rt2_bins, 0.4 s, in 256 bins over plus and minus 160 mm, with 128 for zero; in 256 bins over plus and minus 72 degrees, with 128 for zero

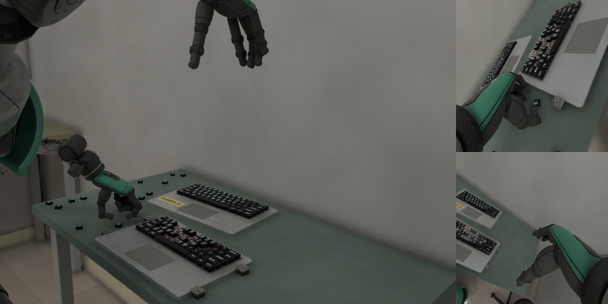R 418 -264 454, 0 0 -100, 100 0 0, 96, tips 15 -12 123, 21 106 124, 4 106 125, -13 107 122, -28 104 102. L 448 147 19, 1 -1 -100, -83 56 -2, 17, tips 17 -25 106, 17 -70 108, 6 -44 75, -10 -40 66, -21 -39 60. Base. Camera -89 -810 500, 67 69 -26, 72 -69 2

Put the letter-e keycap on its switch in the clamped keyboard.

0 128 128 128 128 128 128 0 128 128 128 128 128 128 128 128 128 128 128 128 128 128 128 128 131 121 128 128 127 209 128 128 128 128 128 128 128 128 128 128 128 128 128 128 128 128 128 128
